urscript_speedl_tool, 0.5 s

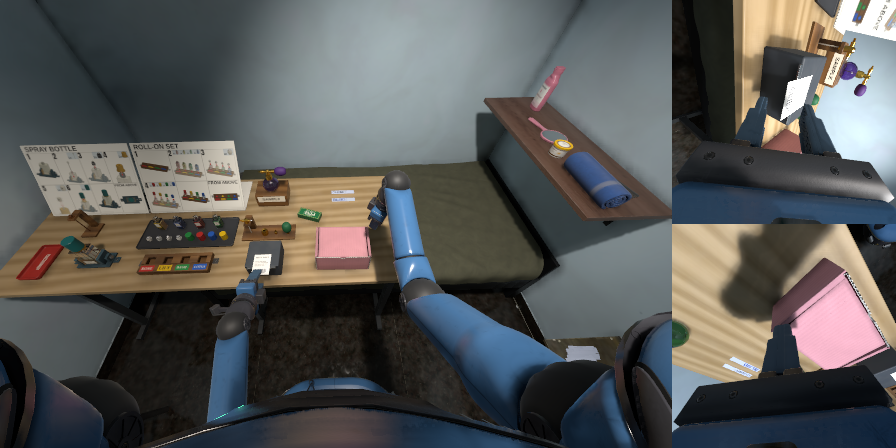R 135 700 536, -15 98 10, -54 0 -84, 0. L -261 762 355, -3 56 83, -2 -83 56, 43. Base. Head -2 52. Camera 854, 0 79 61, 100 0 0

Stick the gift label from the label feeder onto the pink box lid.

speedl(in_tool([0.000, 0.000, 0.000, 0.00, 0.00, 0.00]), a=5) # right
rq_move(255) # right
speedl(in_tool([0.000, 0.023, 0.052, 0.00, 0.00, 0.00]), a=5) # left
rq_move(140) # left
set_base([0.000, 0.000, 0.000])
set_head([0.00, 0.00])
